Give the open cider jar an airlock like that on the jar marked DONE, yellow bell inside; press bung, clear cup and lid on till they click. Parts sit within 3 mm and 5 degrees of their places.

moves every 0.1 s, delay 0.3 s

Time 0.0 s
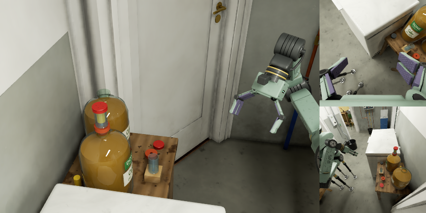C535 R568652441459581458430502571120e630668517

hold
R500498500
R500492500e500492500
R500484500e500484500
R500477500e500477500
R500473500e499474499
R500478500e499479500
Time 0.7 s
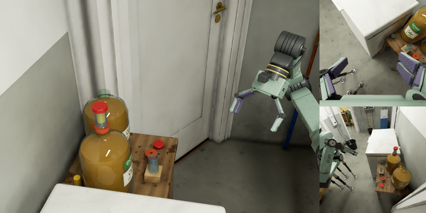C535 R568650441459581458430502571120e630667517

R500480500e500480500
R500481500e501480500
R500481500e500481500
R500482500e500482500
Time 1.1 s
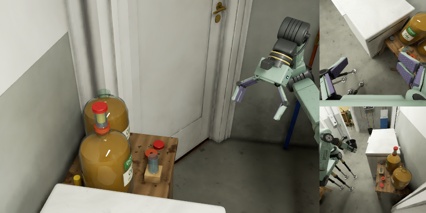C535 R568639441459581458430502571120e629656517

R500482500e500482500
R500484500e500483500
R500490500e501489501
hold
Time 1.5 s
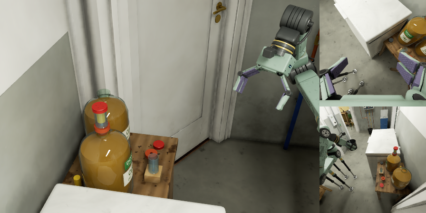C535 R568631441459581458430502571120e630648517

hold
hold
hold
hold
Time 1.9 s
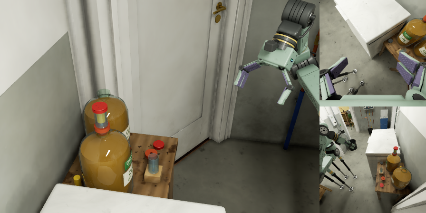C535 R568627441459581458430502571120e630643517

B501501500
B503505500
B507510500
B512516500
B517521500
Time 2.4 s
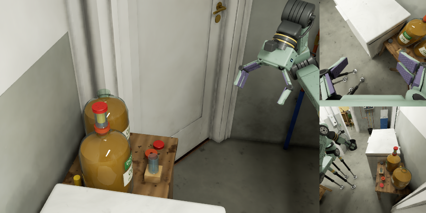C535 R568627441459581458430502571120e630643517

B520526500
B522531500
B525534500
B528537499
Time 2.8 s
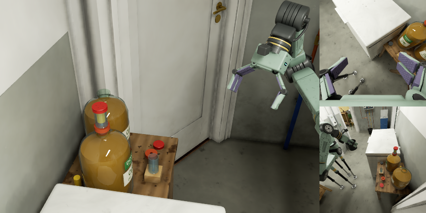C535 R561627434459581458430502571120e624643512

B530539499
B530541500
B530541500
B531541500
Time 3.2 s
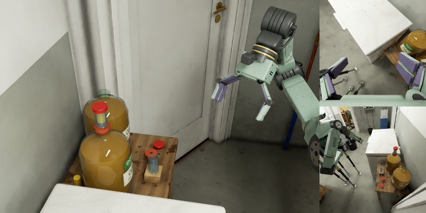C535 R547627421459581458430502572120e611643499

B530540500
B529539500
B527537499
B525534499
